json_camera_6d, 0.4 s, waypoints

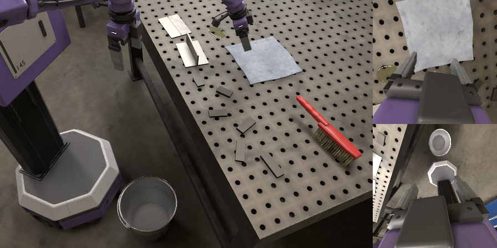R -167 -199 903, -5 60 80, -38 73 -57, 94. L 237 -336 1254, 37 54 75, 0 81 -59, 88. Camera 1683, 5 -60 -80
{"right": {"position": [-0.167, -0.199, 0.903], "rotation": [0.924, 0.330, -0.194, -0.379, 0.729, -0.570], "gripper": 0.094}, "left": {"position": [0.237, -0.336, 1.254], "rotation": [0.928, -0.218, -0.303, -0.001, 0.810, -0.587], "gripper": 0.088}}

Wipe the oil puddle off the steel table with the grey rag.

{"right": {"position": [-0.168, -0.199, 0.902], "rotation": [0.924, 0.330, -0.193, -0.379, 0.728, -0.571], "gripper": 0.094}, "left": {"position": [0.255, -0.317, 1.275], "rotation": [0.904, -0.278, -0.326, 0.030, 0.800, -0.599], "gripper": 0.088}}
